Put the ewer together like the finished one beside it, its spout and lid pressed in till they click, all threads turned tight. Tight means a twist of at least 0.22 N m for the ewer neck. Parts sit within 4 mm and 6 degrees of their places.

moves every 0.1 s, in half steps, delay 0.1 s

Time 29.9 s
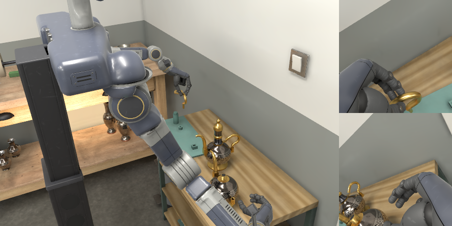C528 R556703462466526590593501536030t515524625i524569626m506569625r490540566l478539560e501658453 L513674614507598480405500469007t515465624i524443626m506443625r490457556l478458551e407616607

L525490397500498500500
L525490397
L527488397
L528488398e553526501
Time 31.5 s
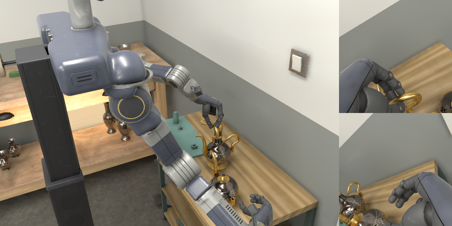C528 R556703462466526590593501536030t515524625i524569626m506569625r490540566l478539560e501658453 L537666525508598480406500465007t514465624i524443625m506442625r490457556l478458551e466632591

L524488400e578492424
L524490400e572488420
L524496400499498498500e563486416
L523506403e552488414
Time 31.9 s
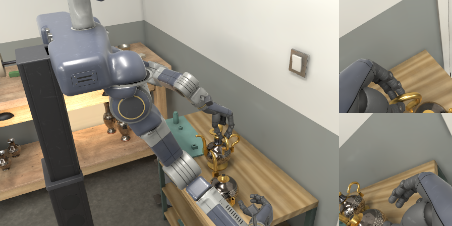C528 R556703462466526590593501536030t515524625i524569626m506569625r490540566l478539560e501658453 L543665503508598480406500465007t514465624i524443625m506442625r490457556l478458551e483631575

L520532415e533500425
L513562435e512514442
L506584465e494526466
L500596489e484532483
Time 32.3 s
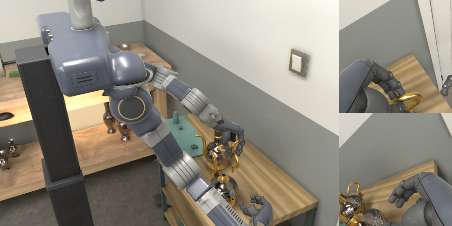C528 R556704462465526590593501536030t515524625i524569626m506569625r490540566l478539560e501658453 L548672484508598481407501464007t514465624i524443625m506442625r490457556l478458551e491630558

L496592502e479532492
L497578503e482526493
L496556502
L496536502
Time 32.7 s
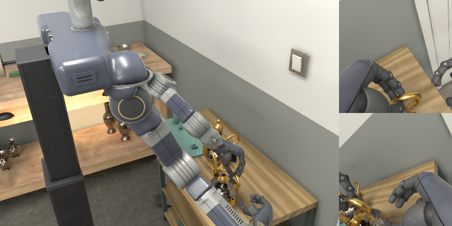C528 R556703462465526590593501536030t515524625i524569626m506569625r490540566l478539560e501658453 L548692483508598480407501464007t514465624i524443625m506442625r490457556l478458551e487637555

L498516501
hold
hold
L497498503
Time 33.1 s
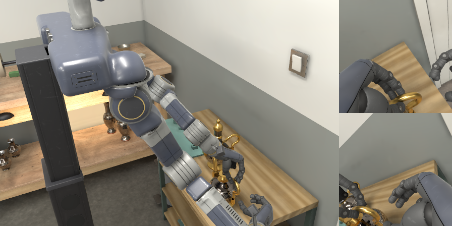C528 R556703462465526590593501536030t515524625i524569626m506569625r490540566l478539560e501658453 L548697483508598480407501464007t514465624i524443625m506442625r490457556l478458551e486639554

L497498503500498500500t503484494
L495500502500496500500
L495500502500494500500
L495500504500494500500
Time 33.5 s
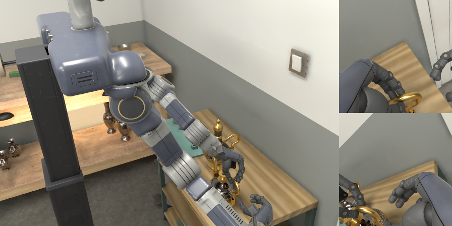C528 R556703462465526590593501536030t515524625i524569626m506569625r490540566l478539560e501658453 L548697483509598480407501462007t514465624i524443625m506442625r490457556l478458551e486639554

L495500504502494499500
hold
hold
hold
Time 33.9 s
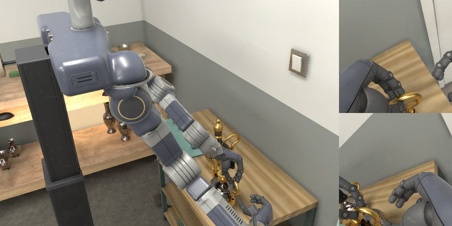C528 R556703462465526590593501536030t515524625i524569626m506569625r490540566l478539560e501658453 L548697483510598482409501459007t514465624i524443625m506442625r490457556l478458551e485639553

hold
hold
L497498503
hold
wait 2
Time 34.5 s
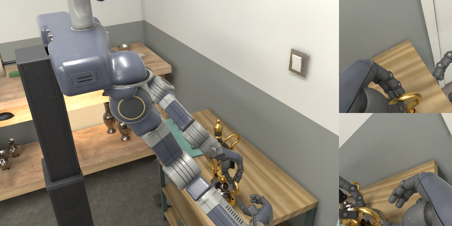C528 R556703462465526590593501536030t515524625i524569626m506569625r490540566l478539560e501658453 L548697484510598482409501459007t514465624i524443625m506442625r490457556l478458551e485639554

L497498499499502498500
hold
L497500499499502498500
L498502501
L499506503
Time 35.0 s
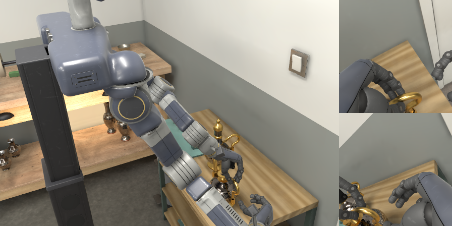C528 R556703462465526590593501536030t515524625i524569626m506569625r490540566l478539560e501658453 L548698483510598481408502460007t514465624i524443625m506442625r490457556l478458551e485640554

L498510501
L496514500
L496514500
L496512502
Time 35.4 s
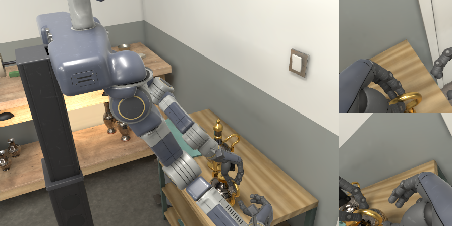C528 R556703462465526590593501536030t515524625i524569626m506569625r490540566l478539560e501658453 L548700483510598481408502460007t514465624i524443625m506442625r490457556l478458551e485640553

L498510501
L498506501
hold
hold
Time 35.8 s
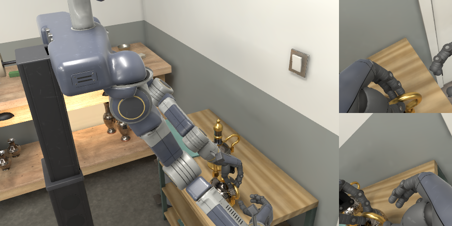C528 R556703462465526590593501536030t515524625i524569626m506569625r490540566l478539560e501658453 L548703483510598481408502460007t514465624i524443625m506442625r490457556l478458551e484641553

Lt502488496i499507498m500506497
Lt501496499i500502499m500502499
Lt500501500i500499500m500499500
Lt500502500i500498500m500498500
Lt500503500i499497500m500497500
Lt500504500i500496500m500496500
Lt500506500i500492500m500493500r500501502l500502504
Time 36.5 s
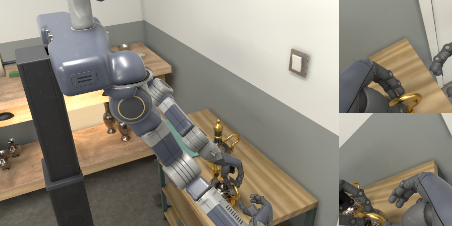C528 R556703462465526590593501536030t515524625i524569626m506569625r490540566l478539560e501658453 L548703483510598481408502460013t514468624i524440626m506439625r490457556l478458551e484641553

Lm500494500r500502506l500501503
Lr500501504l501502505
Ll500500503
Lr500500502l500500503
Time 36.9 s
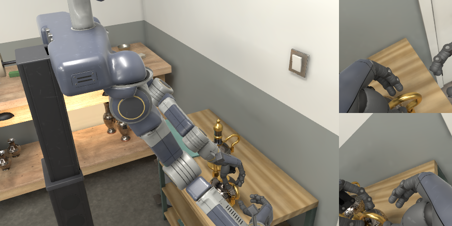C528 R556703462465526590593501536030t515524625i524569626m506569625r490540566l478539560e501658453 L548703483510598481408502460025t514473624i524433626m506433625r490459561l478460555e484641553

Ll500500502
Lt501500500r500500502
Lr500500502l501500501
Lr500500502l501500501
L496496502r500500502
L496480502l500501501e509490505
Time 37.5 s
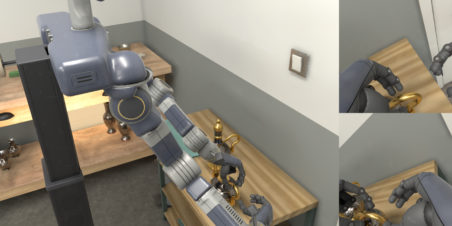C528 R556703462465526590593501536030t515524625i524569626m506569625r490540566l478539560e501658453 L548703483510598481408502460026t515474624i524433626m506433625r490459564l479460559e484641553

L498458501r500501501e512484508
L497436503r500501501e514480511
L493424510500498500500t500504500i500496500m500496500e512480517
L478436536501494502500t500512500i500488500m500488500e499490533
